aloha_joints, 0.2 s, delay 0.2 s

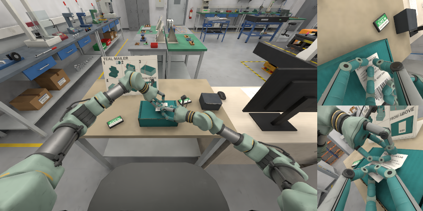R joints 37 41 -53 114 -131 30 -37, 526 -24 121, 51 82 -24, 26 -42 -87, 0, tips 0 -5 145, 7 1 146, -3 6 146. L joints 67 20 -62 78 -123 83 -53, 606 -16 102, 14 -59 -80, 17 -78 61, 12, tips 0 15 147, 12 -6 146, -12 -5 146. Torso joints 392. Base. Head 0 45. Camera 107 -1 580, 70 0 -71, 0 -100 0
[1.170, 0.341, -1.081, 1.353, -2.144, 1.448, -0.921, 0.08, 0.000, 0.015, 0.147, 0.012, -0.006, 0.146, -0.012, -0.005, 0.146, 0.646, 0.708, -0.929, 1.995, -2.285, 0.517, -0.645, 0.00, 0.000, -0.005, 0.145, 0.007, 0.001, 0.146, -0.003, 0.006, 0.146, 0.392, 0.000, 0.000, 0.000, -0.001, 0.785]

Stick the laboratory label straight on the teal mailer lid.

[1.159, 0.342, -1.084, 1.350, -2.145, 1.440, -0.925, 0.11, 0.000, 0.015, 0.147, 0.014, -0.008, 0.147, -0.014, -0.009, 0.148, 0.649, 0.707, -0.930, 1.991, -2.281, 0.515, -0.647, 0.27, 0.000, 0.020, 0.127, -0.026, -0.015, 0.116, 0.026, -0.017, 0.115, 0.392, 0.000, 0.000, 0.000, 0.000, 0.785]
